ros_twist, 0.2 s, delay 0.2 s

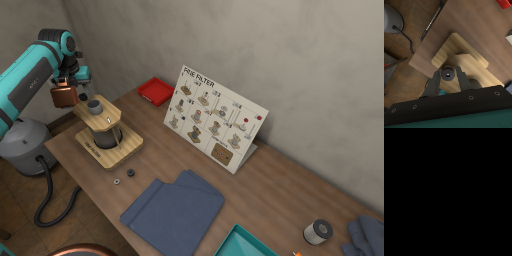R 628 274 1054, 0 0 -100, 67 -74 0, 38. Base. Camera 281 -432 1654, 56 33 -76, 52 -85 1

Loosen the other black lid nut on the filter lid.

twist: {linear: {x: 0.000, y: 0.000, z: 0.000}, angular: {x: 0.00, y: 0.00, z: 1.96}}
gripper: {position: 0.000}
cmd_vel: {linear: {x: 0.000, y: 0.000}, angular: {z: 0.00}}
